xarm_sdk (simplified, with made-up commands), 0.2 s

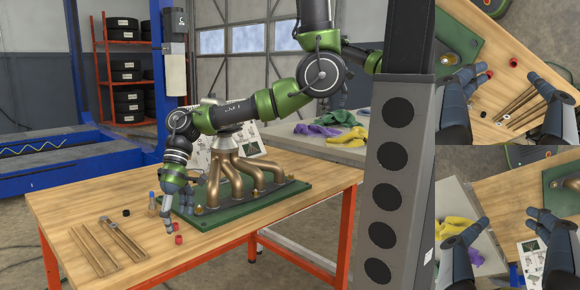R 289 -299 283, 0 0 -100, 18 98 0, 62, tips 0 -40 145, 12 39 146, -12 39 147. L 250 432 67, 4 -7 -100, -51 86 -8, 68, tips 0 43 146, 12 -41 146, -12 -42 147. Base. Camera -403 813 453, 76 -60 -25, -62 -78 -1
right.set_servo_cartesian([289.5, -299.1, 282.5, 179.7, -0.1, 169.8])
right.set_gripper_position(419)
right.move_thumb(0.0, -40.2, 145.3)
right.move_index(11.5, 39.2, 146.5)
right.move_middle(-11.5, 38.9, 146.8)
left.set_servo_cartesian([250.0, 431.7, 66.6, -175.6, 0.0, -149.2])
left.set_gripper_position(455)
left.move_thumb(0.0, 43.2, 145.7)
left.move_index(11.5, -41.3, 146.4)
left.move_middle(-11.5, -41.5, 146.6)
base.move(0.0, 0.0, 0.0)

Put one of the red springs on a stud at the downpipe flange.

right.set_servo_cartesian([289.4, -299.3, 282.4, 179.7, 0.0, 169.7])
right.set_gripper_position(421)
right.move_thumb(0.0, -40.5, 145.3)
right.move_index(11.5, 39.0, 146.8)
left.set_servo_cartesian([242.8, 438.3, 57.6, -175.6, 0.3, -149.7])
left.set_gripper_position(459)
left.move_thumb(0.0, 43.5, 145.7)
left.move_index(11.5, -42.1, 146.4)
left.move_middle(-11.5, -42.4, 146.6)
base.move(0.1, 0.0, 0.0)
